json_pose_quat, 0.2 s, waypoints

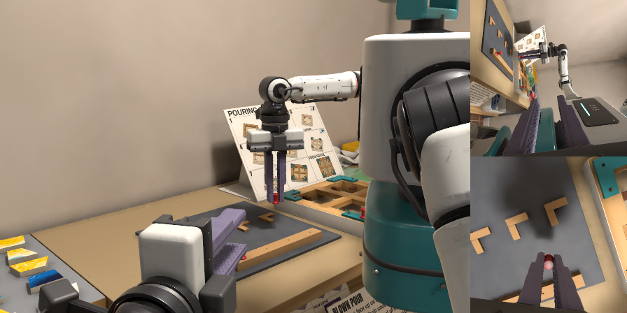R 370 -382 97, -1 0 -100, -87 -48 0, 15. L 270 227 251, 0 -100 0, 1 0 100, 30. Base. Camera 104 704 458, 31 -92 -23, -95 -32 -2
{"right": {"position": [0.370, -0.382, 0.097], "rotation": [0.001, -0.862, 0.508, 0.004], "gripper": 0.015}, "left": {"position": [0.270, 0.227, 0.251], "rotation": [0.709, 0.706, 0.004, -0.004], "gripper": 0.030}, "base": [0.000, 0.000, 0.000]}

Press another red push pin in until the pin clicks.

{"right": {"position": [0.375, -0.433, 0.097], "rotation": [-0.002, -0.861, 0.508, 0.001], "gripper": 0.000}, "left": {"position": [0.270, 0.227, 0.250], "rotation": [0.709, 0.705, 0.003, -0.006]}}
